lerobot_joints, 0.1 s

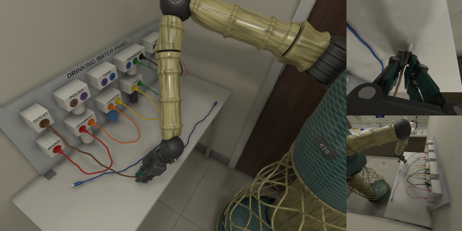R joints 106 32 31 118 33 48 120, 693 -200 48, 51 -4 -86, 6 100 -1, 13. Torso joints 782. Base. Camera 683 231 867, -17 -67 -72, -98 20 4
{"j1.pos": 106.1, "j2.pos": 32.3, "j3.pos": 30.7, "j4.pos": 117.9, "j5.pos": 33.5, "j6.pos": 47.7, "j7.pos": 120.2, "grip.pos": 12, "t1.pos": 782.3, "forward.pos": 0.0, "left.pos": 0.0, "turn_left.pos": 0.0}

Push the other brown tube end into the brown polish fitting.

{"j1.pos": 112.8, "j2.pos": 32.7, "j3.pos": 26.6, "j4.pos": 120.1, "j5.pos": 35.9, "j6.pos": 39.3, "j7.pos": 110.9, "grip.pos": 0, "t1.pos": 781.2, "forward.pos": 0.0, "left.pos": 0.0, "turn_left.pos": 0.0}
